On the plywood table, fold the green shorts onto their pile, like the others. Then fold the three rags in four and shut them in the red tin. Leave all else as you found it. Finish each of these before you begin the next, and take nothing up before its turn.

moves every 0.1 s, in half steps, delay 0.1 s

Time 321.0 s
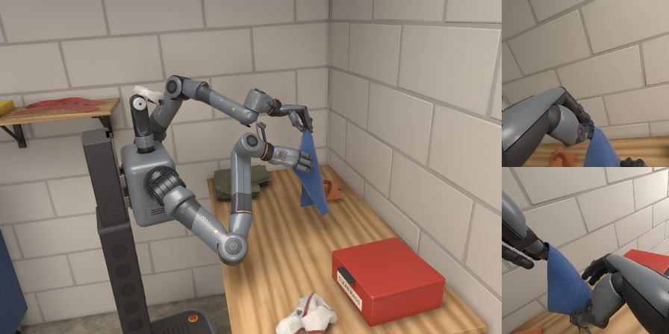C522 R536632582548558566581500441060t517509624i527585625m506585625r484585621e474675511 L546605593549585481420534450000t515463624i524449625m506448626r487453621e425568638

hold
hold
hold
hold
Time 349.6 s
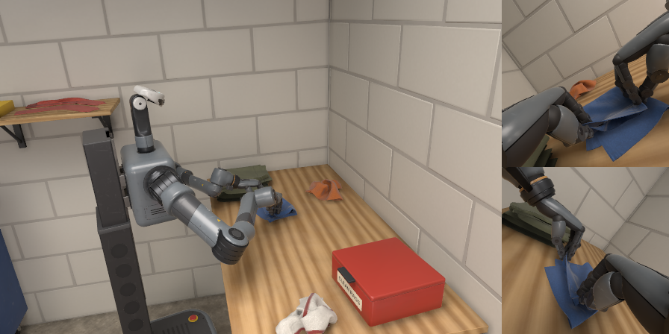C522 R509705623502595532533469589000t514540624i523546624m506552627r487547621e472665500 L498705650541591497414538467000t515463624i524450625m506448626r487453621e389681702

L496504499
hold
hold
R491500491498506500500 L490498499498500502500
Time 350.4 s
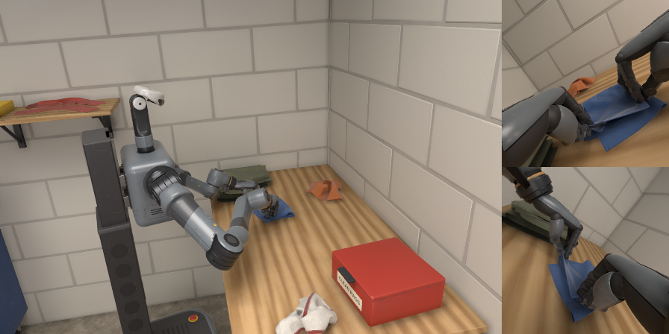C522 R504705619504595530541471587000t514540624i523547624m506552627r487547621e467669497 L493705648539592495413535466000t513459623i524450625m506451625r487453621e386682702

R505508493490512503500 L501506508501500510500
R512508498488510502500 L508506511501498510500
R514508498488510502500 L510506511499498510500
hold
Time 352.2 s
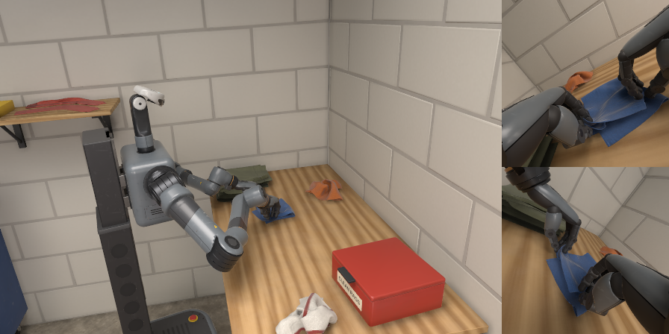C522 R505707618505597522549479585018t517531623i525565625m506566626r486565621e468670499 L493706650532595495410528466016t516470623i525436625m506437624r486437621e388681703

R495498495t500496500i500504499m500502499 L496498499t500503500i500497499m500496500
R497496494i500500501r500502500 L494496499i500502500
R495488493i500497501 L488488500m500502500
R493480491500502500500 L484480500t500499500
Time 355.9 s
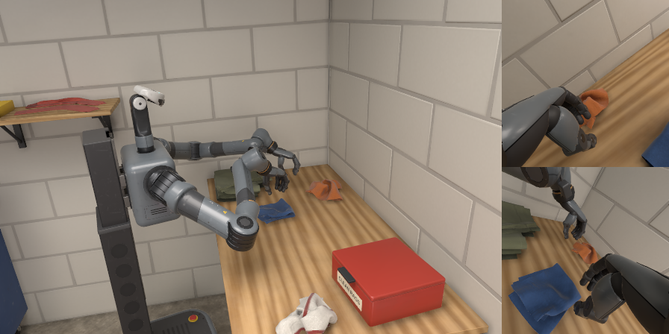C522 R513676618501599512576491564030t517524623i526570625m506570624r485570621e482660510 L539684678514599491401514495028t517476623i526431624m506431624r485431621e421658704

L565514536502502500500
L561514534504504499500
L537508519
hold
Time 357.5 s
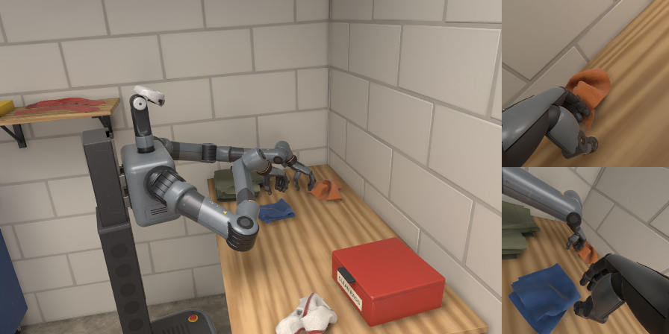C522 R513676618501599512576491564030t517524623i526570625m506570624r485570621e482660510 L552706683498600500400498500040t517481623i526425624m506425624r485425621e439656688

hold
hold
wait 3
L498498500
hold
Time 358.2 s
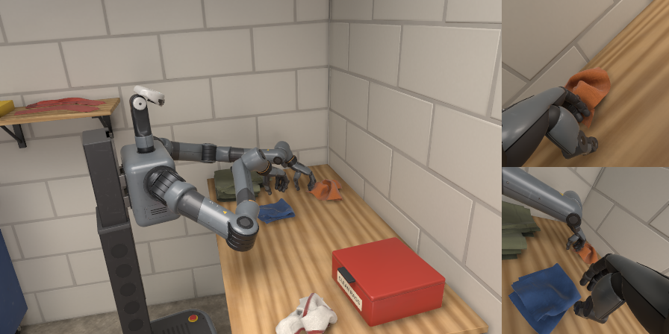C522 R513676618501599512576491564030t517524623i526570625m506570624r485570621e482660510 L552706684498600500400498500040t517481623i526425624m506425624r485425621e439656688

hold
L500498500
hold
L500500500
L498508500
L496516499
L498516498
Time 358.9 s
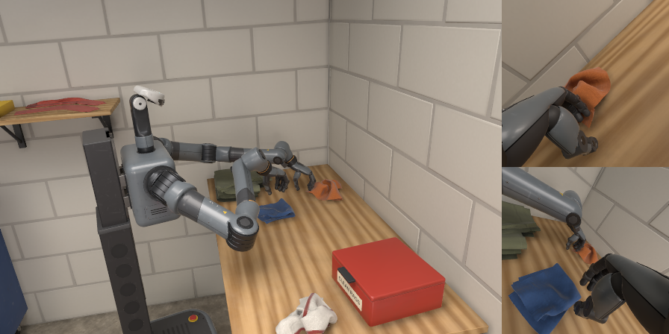C522 R513676618501599512576491564030t517524623i526570625m506570624r485570621e482660510 L552707684498600500400498500040t517481623i526425624m506425624r485425621e438657688

L498512500
L498508500
hold
hold
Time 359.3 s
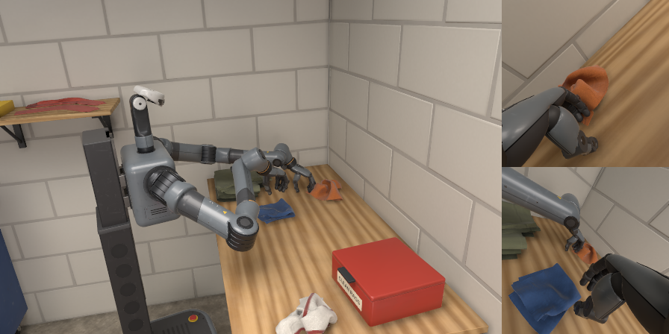C522 R513676617501599512576491564030t517524623i526570625m506570624r485570621e482660510 L552709683499600500400499500040t517481623i526425624m506425624r485425621e438658688

L492504501i500500501
L484504500m500500501
L476504499i500500501
L471504498
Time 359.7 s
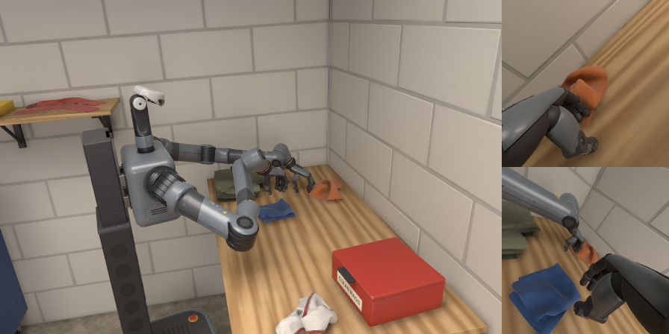C522 R513676617501599512576491564030t517524623i526570625m506570624r485570621e482660510 L550709683499600500400499500040t517481623i526425625m506424625r485425621e435659691

L469504498
L469504496i500501499
L469504498
L471504498
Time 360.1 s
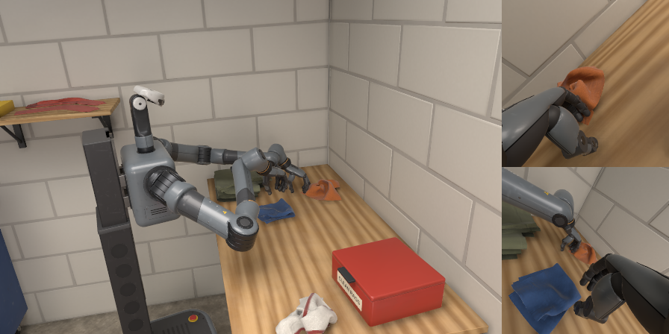C522 R513676618501599512576491564030t517524623i526570625m506570624r485570621e482660510 L544709683499600500400499500040t517481623i526425625m506424625r485425621e430661696

L475504497m500501500
L482504498e486496514
L490496499
L498488500
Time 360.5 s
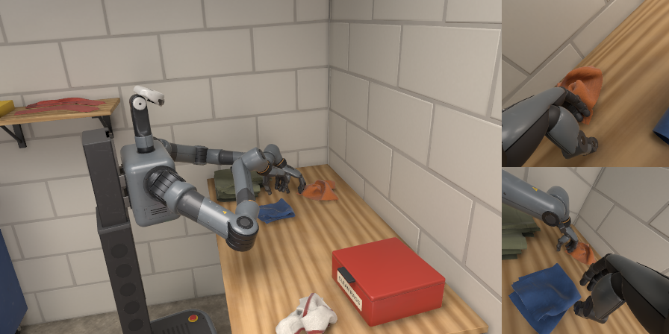C522 R513676618501599512576491564030t517524623i526570625m506570624r485570621e482660510 L539709682499600500400499500040t517482623i526425625m506425625r485425621e426661699

L510476501
L516468502
L512476500
hold
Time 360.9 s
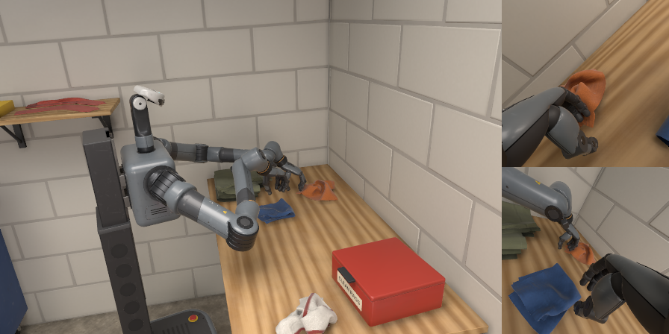C522 R513676618501599512576491564030t517524623i526570625m506570624r485570621e482660510 L541704683499600500400499500040t517482623i526425625m506425625r485425621e429658698

hold
L513490510500506498500t500498500i500502500m500502500r500502500
L529480520499514496500t500495500
L537480523499516494500t500498500
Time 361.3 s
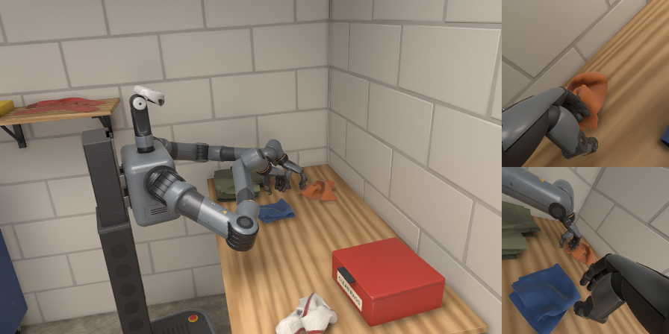C522 R513676618501599512576491564030t517524623i526570625m506570624r485570621e482660510 L543702684499600500400499503038t517481623i526426624m506426625r485426621e431656696

L537492521499516494500t500495499i500503499m500502499
L539502521501514494500t500501500i500500501m500500499
L537510521501514492500i500499500
L522520513m500499500
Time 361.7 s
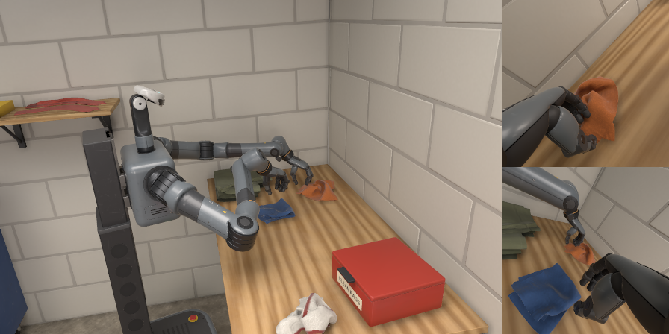C522 R513676618501599512576491564030t517524623i526570625m506570624r485570621e482660510 L552701689503600500401503515033t517477623i526428625m506428624r485427621e438653690

L507526505
L500518500500500500500
hold
hold
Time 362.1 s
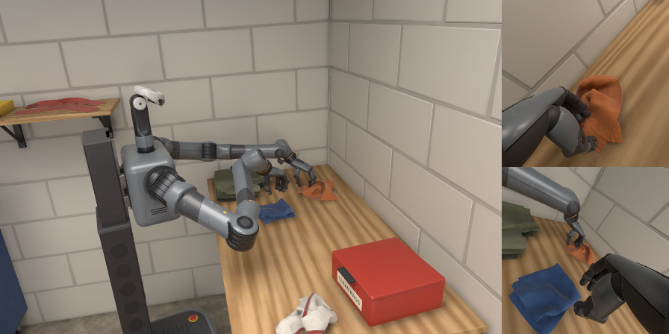C522 R513676618501599512576491564030t517524623i526570625m506570624r485570621e482660510 L554705690505600499402505518036t517479623i526427624m506427624r485427621e439654688

hold
L496508503
L494516503
L494518503
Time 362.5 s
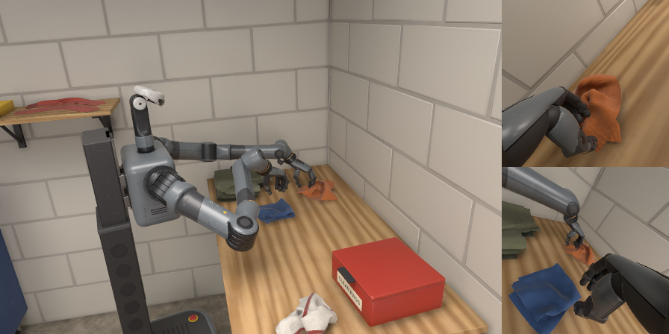C522 R513676618501599512576491564030t517524623i526570625m506570624r485570621e482660510 L553706690505600499402505517036t517479623i526427624m506427624r485427621e439655689

L498514500
L500508500
L500504500
hold
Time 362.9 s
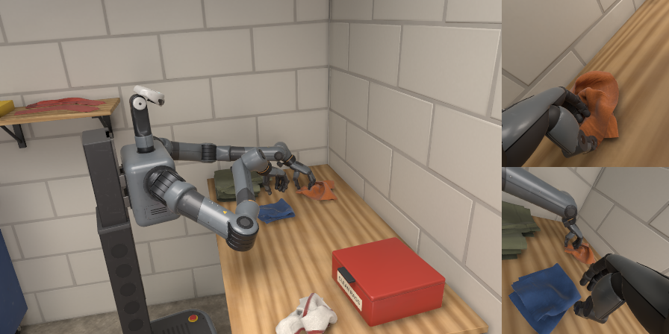C522 R513676618501599512576491564030t517524623i526570625m506570624r485570621e482660510 L553708690505600499402505517035t517479623i526427624m506427624r485427621e438656688

hold
Lt500499500r500502500
Lt500495500i500504500m500504500r501506500
hold
Lm500504500r501506500
Lt500496500i500504500m500504500r501506500
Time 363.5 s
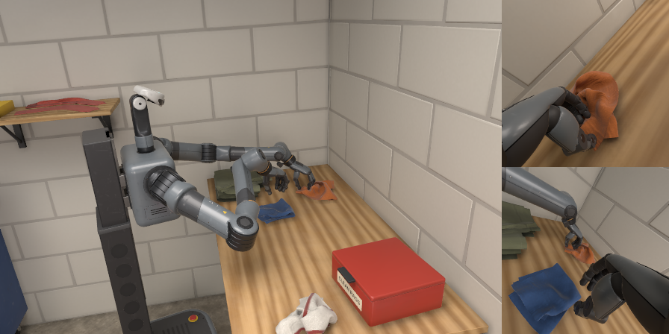C522 R513676618501599512576491564030t517524623i526570625m506570624r485570621e482660510 L553708690505600499402505517028t517475623i526430624m506431624r486433621e438656688

Lm500504500r501506500
Lt500497500i500504500m500504500r501506500
Lt500497500i500504500m500504500r501506500
Lt500496500i500504500m500504500r501506500
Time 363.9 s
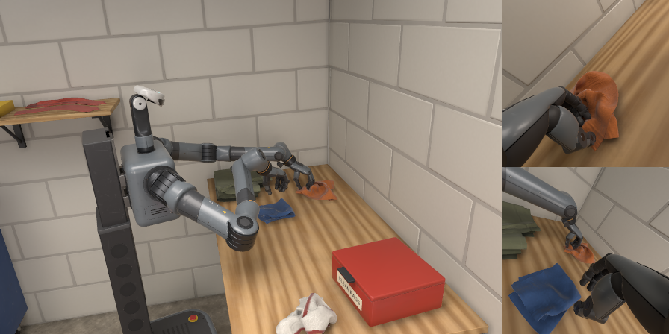C522 R513676618501599512576491564030t517524623i526570625m506570624r485570621e482660510 L553708690505600499402505517020t517471623i525434624m506436624r486440621e438656688

Lt500496500i500504500m500504500r501506499
Lt500496500i500504500m500504500r501506499
Lt500496500i500504500m500504500r501506500
Lt500496500i500505500m500504500
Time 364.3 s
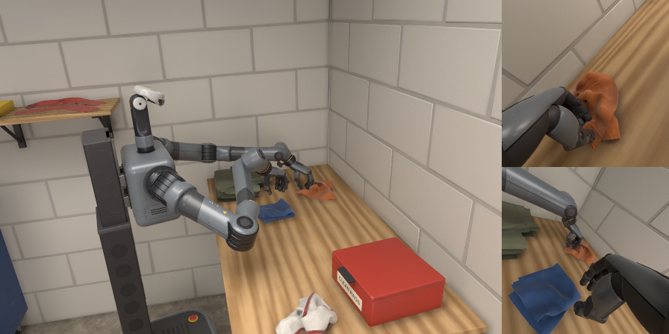C522 R513676618501599512576491564030t517524623i526570625m506570624r485570621e482660510 L553708690505600499402505517011t517467624i525438625m506440624r487448621e438656688

Lt500496500i500505500m500504500r500505500
Lt500495500i500505500m500504500
Lt500495500i499506500m500504500
Lt500495500i499506500m500505500
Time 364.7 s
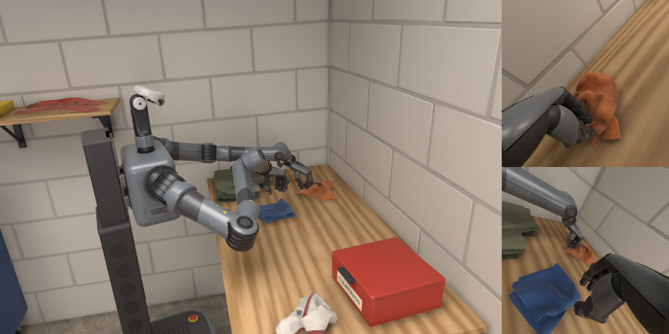C522 R513676618501599512576491564030t517524623i526570625m506570624r485570621e482660510 L553708690505600499402505517001t517462624i524443625m506445624r487452621e438656688

Lt500495500i499506500m500505500
Lt500493500i499508499m500505500
Lt500497499i499508498m500506499
Lt502483494i499511496m500505497
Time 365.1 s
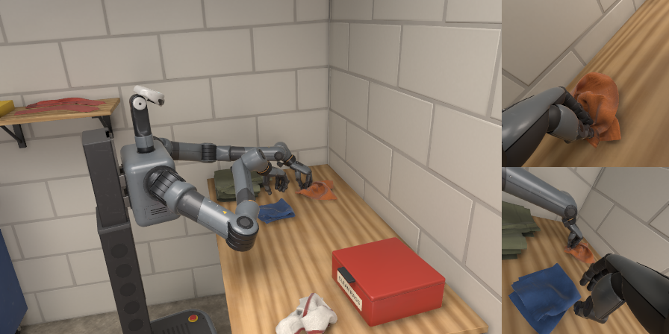C522 R513676618501599512576491564030t517524623i526570625m506570624r485570621e482660510 L553708690505600499402505517000t516463626i524446626m506447626r487452621e438656688

Lt504467485i498520491m500511494
Lt507454475i498527486m500514492
Lt507454475
Li498528486
hold
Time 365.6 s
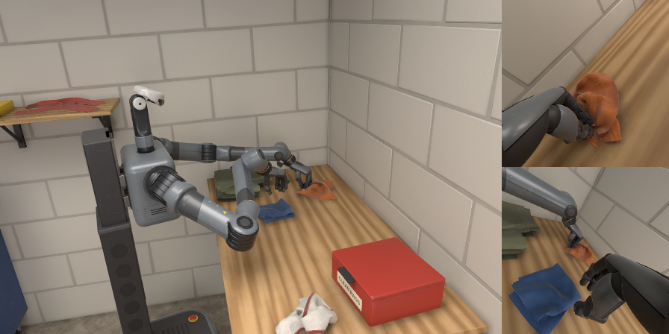C522 R513676618501599512576491564030t517524623i526570625m506570624r485570621e482660510 L553708690505600499402505517000t516462625i524447626m506448625r487452621e438656688

hold
L500502500
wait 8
L500490500
L500478500
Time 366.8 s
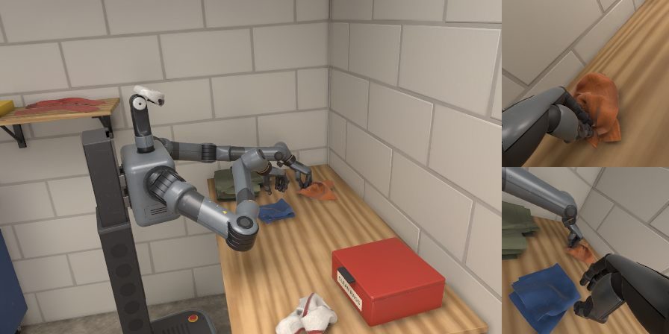C522 R513676618501599512576491564030t517524623i526570625m506570624r485570621e482660510 L553708690505600499402505517000t515462625i524448625m506448625r487452621e438656689

L500462498
L497448492
L497436490
L497438490
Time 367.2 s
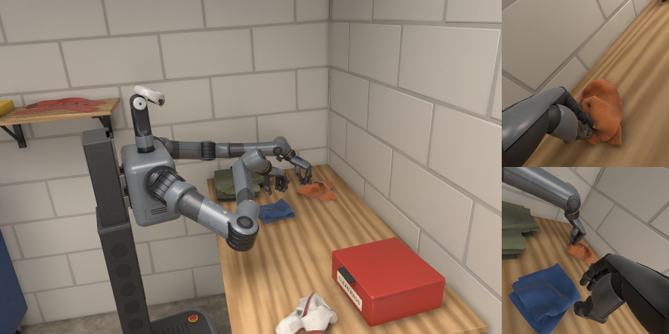C522 R513676618501599512576491564030t517524623i526570625m506570624r485570621e482660510 L553697689505600499402505517000t514462625i524450625m506448625r487452621e437653691

L499460492
hold
hold
hold
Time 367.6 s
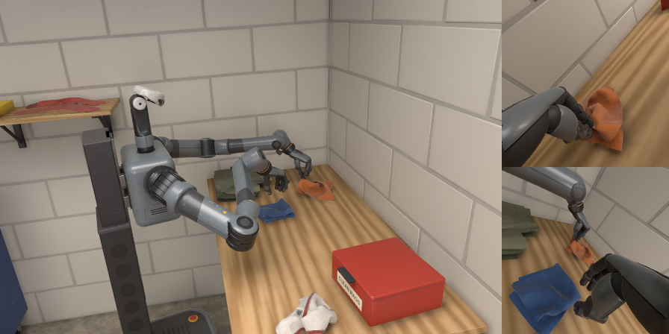C522 R513676618501599512576491564030t517524623i526570625m506570624r485570621e482660510 L552692688505600499402505517000t514462625i524450625m506448625r487452621e437651692

hold
R506494481506504503500 L501470490497500496500e495490509
R511490464511508509500 L503442479495500491500e494480517
R512488454512508511500 L504426473494500489500e492480515
R512488454511508509500 L504430473497502490500i498520489
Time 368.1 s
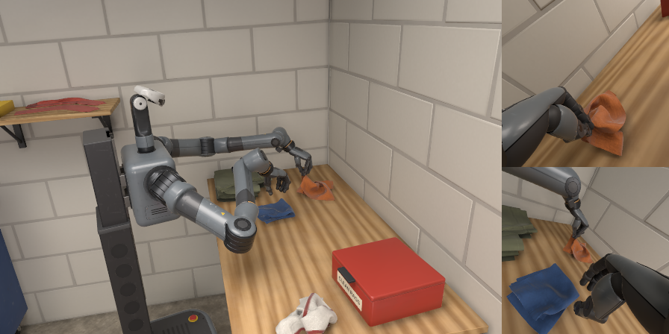C522 R514675613498598517579491561030t517524623i526570625m506570624r485570621e478660504 L553684685509600497402510517000t514459624i523455623m506447625r487452621e436648694

R514490456512508511500 L507430475495502491500
R515490458510508511500 L507432477495500491500
R515488458510508511500 L505432477495500491500
R512488456512508511500 L505430475494500489500
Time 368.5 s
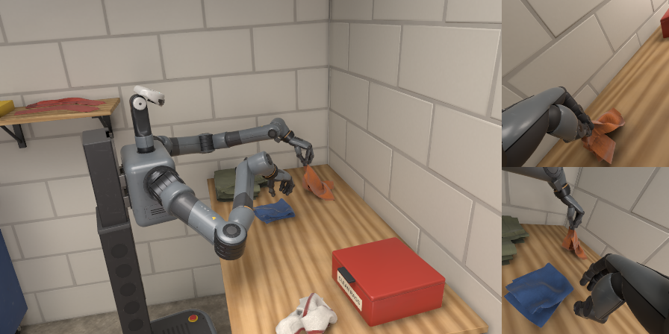C522 R517672604492596526583492555030t517524623i526570625m506570624r485570621e471658495 L555669679516598493403517517000t514459624i523455623m506447625r487452621e436645695

R513488450515510510500 L506428469494502487500
R517488443518512512500 L505426465492502487500
R520488441518512512500 L505424461492502487500
R520486441520512511500 L507424461492502485500
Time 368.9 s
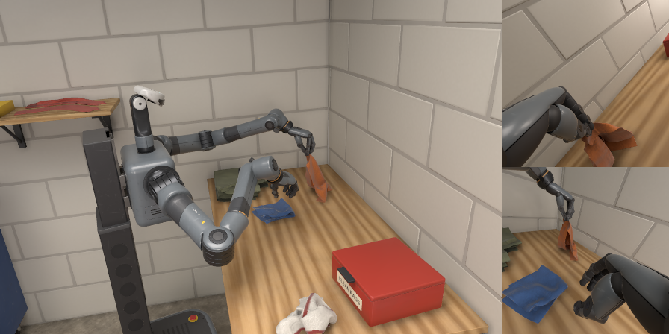C522 R520670593487592538588493548030t517524623i526570625m506570624r485570621e461658487 L556654673525596488405527517000t514459624i523455623m506447626r487452621e437642695

R519488443520512513500 L507426461492502485500
R519488443520512513500 L507428461490502487500
R519488443518512512500 L507426461492502487500e507478493
R518488441518514512500 L505426463492502485500e509476495
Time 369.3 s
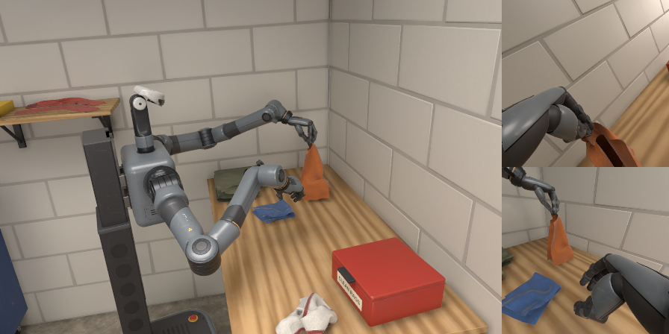C522 R524666581483583553592495539030t517524623i526570625m506570624r485570621e452663483 L558637664534592482409537516000t514459624i523455623m506447626r487452621e439638693

R516490441520514511500 L503428459492502487500
R514492442519514508500 L500436456495502491500
R514494442517514508500 L498436454495502493500
R516494441517514508500 L498438454495502493500
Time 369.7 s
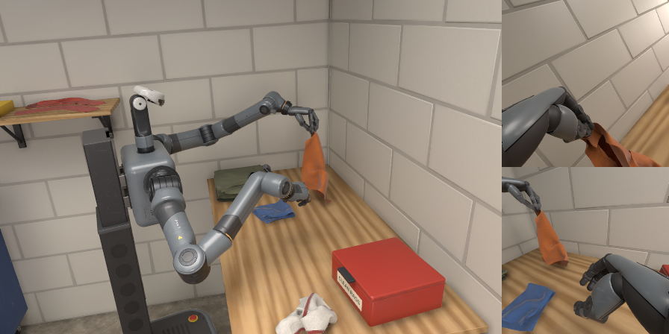C522 R527664569484574566596496528030t517524623i526570625m506570624r485570621e443669482 L559623655542588477412545516000t514459624i523455623m506447626r487452621e442633691

R517494443519514508500 L498436454495502493500
R515494444519514508500 L498438454495502493500
R512494442517514508500 L498438454493502493500
R513494444517514506500 L498440452493502493500
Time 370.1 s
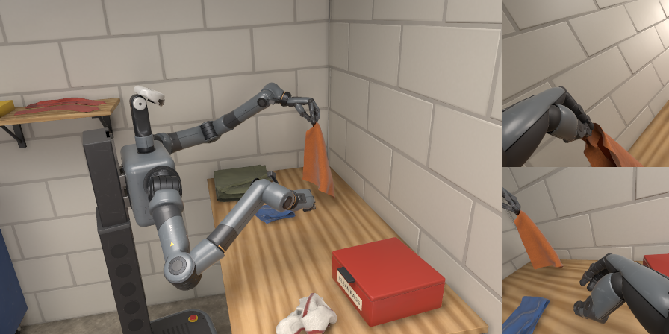C522 R531662556487563577598499517030t517524623i526570625m506570624r485570621e437674483 L559609644546585473415551515000t514459624i523455623m506447626r487452621e445628686

R512496452517514504500 L492452441496502497500
R511498458514512502500 L486466427496504503500
R511500460514512502500 L483474420495504505500
R511500458516512500500 L483474420495504505500
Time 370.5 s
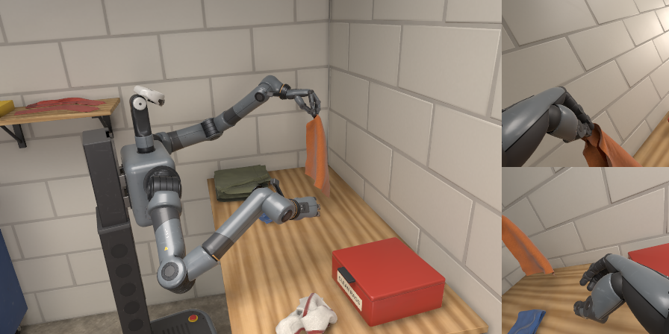C522 R533661546494553585600500507030t517524623i526570625m506570624r485570621e432678484 L557599630546583468416552515000t514459624i523455623m506447626r487452621e448624680

R509498460516512500500 L481474420495504505500e512476470
R509498460514512500500 L481472422495502505500e512470468
R509498460514512500500 L481474422495502507500
R509500462514510500500 L483476422495504507500
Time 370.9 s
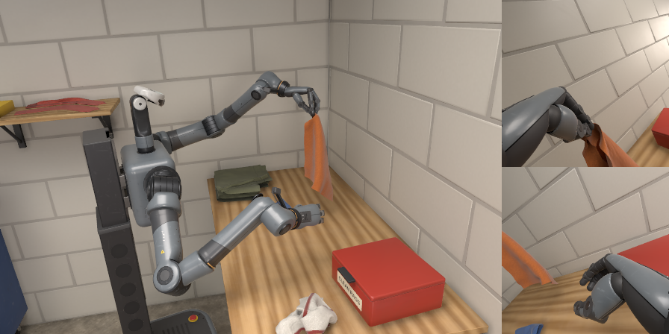C522 R536661538502542590600499498030t517524623i526570625m506570624r485570621e429682487 L553594613542584464414549515000t514459624i523455623m506447626r487452621e451618673

R508502471512508500500 L482484426495504505500
R505500479508506501500 L481492432497502504500
R502500484506504501500 L479498436499502506500
R502500482506504499500 L479498436499502506500
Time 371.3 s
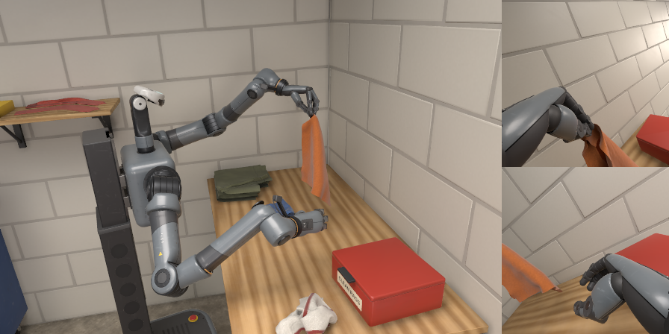C522 R537661532507535593600500493030t517524623i526570625m506570624r485570621e427684488 L549591597537584461412546515000t514459624i523455623m506447626r487452621e453615665

R504500481506504499500 L479498434497502506500
R504500481506504499500 L479498434497502506500
R504500483506506499500 L479496434497502506500
R502500484506506499500e492502501 L479496436
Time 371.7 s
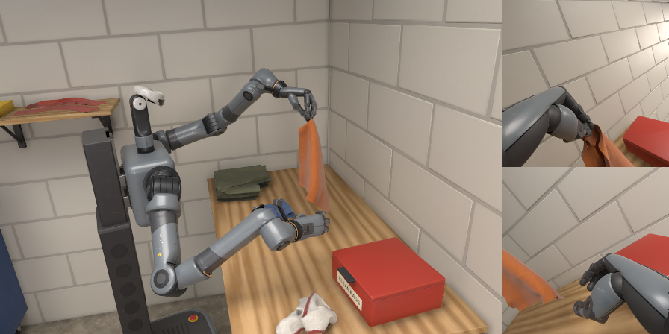C522 R538661528510531595599500489030t517524623i526570625m506570624r485570621e426685489 L544590582532585459410541516000t514459624i523455623m506447626r487452621e454613658

R502500482506504499500e492502501 L479496436499500504500
R502500482506504499500e496504503 L480498440497502506500
R503500490e498504502 L487498461
Re498500500
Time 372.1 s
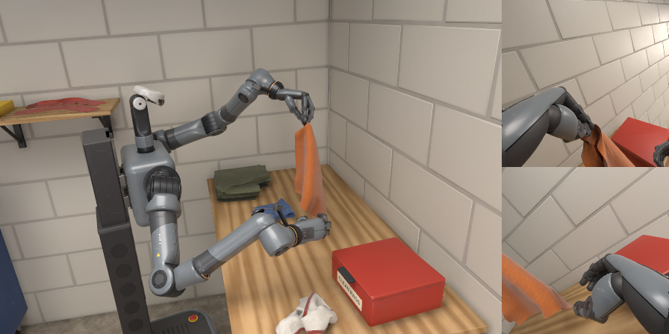C522 R539661524514527595599500486030t517524623i526570625m506570624r485570621e425686489 L539590569528586457409538516000t514459624i523455623m506447626r487452621e454610650

hold
R499500504500500500500 L501500504
hold
R500500498
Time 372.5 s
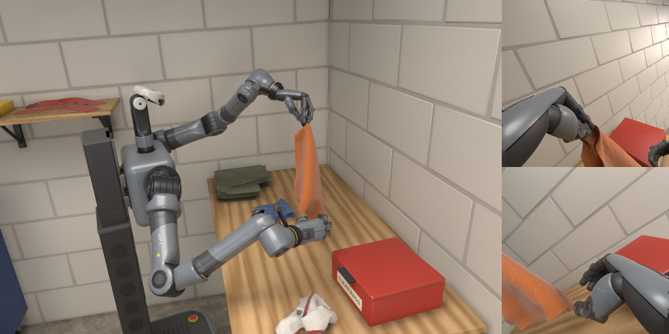C522 R539661524514526595599500486030t517524623i526570625m506570624r485570621e425685489 L539590569528586457409538516000t514459624i523455623m506447626r487452621e454610650

hold
hold
hold
hold
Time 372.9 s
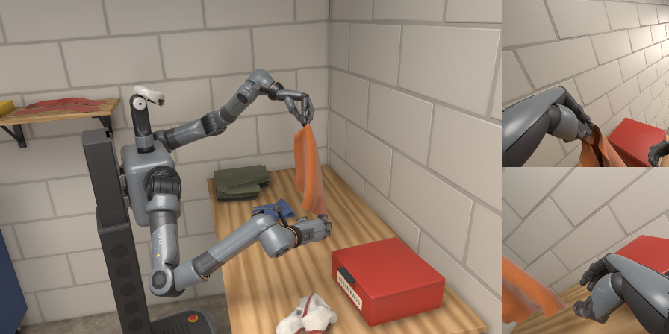C522 R539661524514526595599500486030t517524623i526570625m506570624r485570621e425685489 L539590569528586457409538516000t514459624i523455623m506447626r487452621e454610650

hold
hold
hold
hold
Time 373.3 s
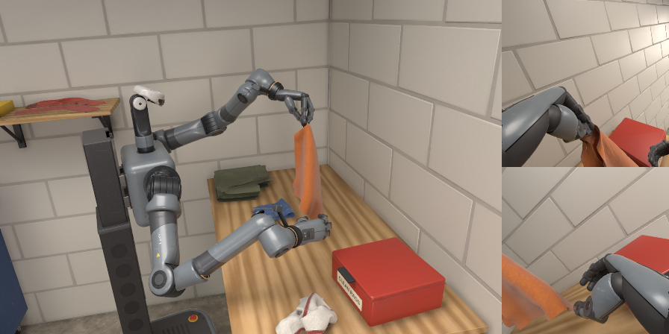C522 R539661524514526595599500486030t517524623i526570625m506570624r485570621e425685489 L539590569528586457409538516000t514459624i523455623m506447626r487452621e454610650

hold
hold
hold
hold
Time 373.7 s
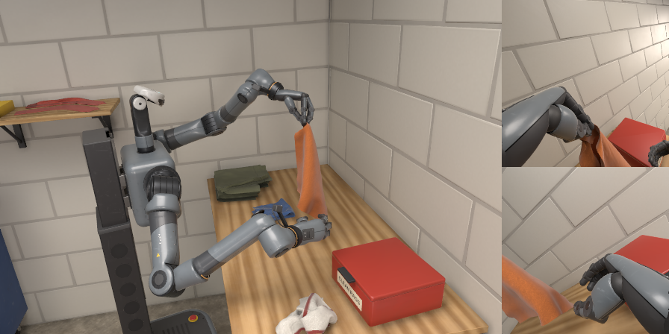C522 R539661524514526595599500486030t517524623i526570625m506570624r485570621e425685489 L539590569528586457409538516000t514459624i523455623m506447626r487452621e454610650

hold
hold
hold
hold
